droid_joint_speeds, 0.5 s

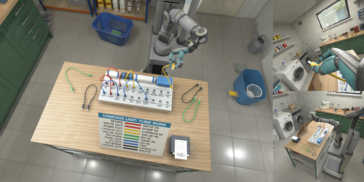R joints 24 11 57 71 -80 78 150, 563 20 510, 94 -8 -34, -9 -100 1, 2, tips 17 31 105, 13 52 106, 6 38 53. Torso joints 565. Base. Camera 1069 -107 1191, -45 -5 -89, -14 99 2

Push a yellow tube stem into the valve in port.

[0.07, -0.08, -0.02, 0.22, 0.04, -0.10, 0.16, 1.00, -0.003, -0.001, 0.000, 0.000, 0.000, 0.000, 0.000, 0.000, 0.000, 0.000, 0.000, 0.000, 0.000]
